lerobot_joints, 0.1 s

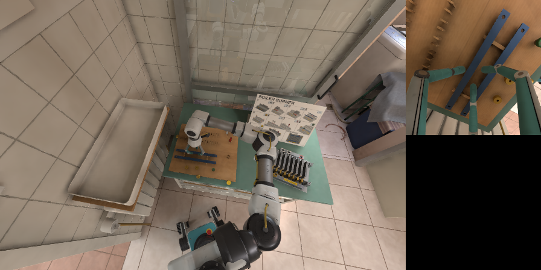R joints 90 42 -82 94 -96 93 82, 565 -138 55, 0 0 -100, -86 51 0, 39, tips 0 -26 200, 22 13 200, -23 13 200. Torso joints 245. Base. Camera 160 -31 992, 47 -18 -86, -36 -93 0
{"j1.pos": 89.6, "j2.pos": 41.6, "j3.pos": -81.7, "j4.pos": 93.6, "j5.pos": -96.2, "j6.pos": 93.4, "j7.pos": 82.3, "grip.pos": 22, "thumb_x.pos": 0.0, "thumb_y.pos": -26.0, "thumb_z.pos": 199.7, "index_x.pos": 22.1, "index_y.pos": 12.7, "index_z.pos": 199.5, "middle_x.pos": -22.7, "middle_y.pos": 12.8, "middle_z.pos": 199.5, "t1.pos": 244.9, "forward.pos": 0.0, "left.pos": 0.0, "turn_left.pos": 0.0}

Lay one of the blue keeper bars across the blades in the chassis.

{"j1.pos": 88.6, "j2.pos": 41.6, "j3.pos": -82.1, "j4.pos": 93.5, "j5.pos": -97.0, "j6.pos": 92.3, "j7.pos": 82.2, "grip.pos": 22, "thumb_x.pos": 0.0, "thumb_y.pos": -26.2, "thumb_z.pos": 199.7, "index_x.pos": 22.0, "index_y.pos": 13.3, "index_z.pos": 199.5, "middle_x.pos": -22.6, "middle_y.pos": 13.4, "middle_z.pos": 199.4, "t1.pos": 244.9, "forward.pos": 0.0, "left.pos": -0.1, "turn_left.pos": 0.0}
